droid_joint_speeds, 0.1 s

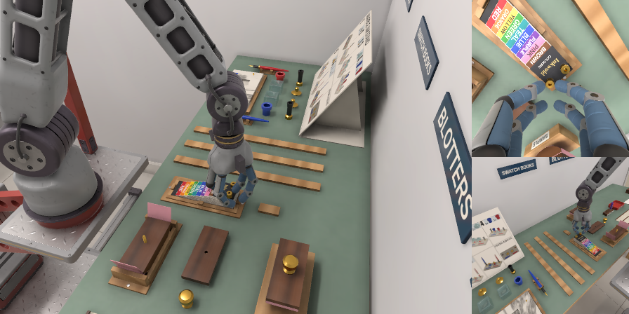R joints -16 16 132 -7 29 -24, 677 98 912, 6 -4 -100, 70 72 1, 14, tips 18 -15 146, 18 15 146, -18 13 146, -18 -13 146. Torso joints 384. Base. Camera 845 -433 1498, -22 73 -65, 96 29 0

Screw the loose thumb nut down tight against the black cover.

[-0.02, 0.00, 0.00, 0.16, -0.10, -2.22, 0.88, 0.000, 0.000, 0.000, 0.000, 0.000, 0.000, 0.000, 0.000, 0.000, 0.000, 0.000, 0.000, 0.000, 0.000, 0.000, 0.00]
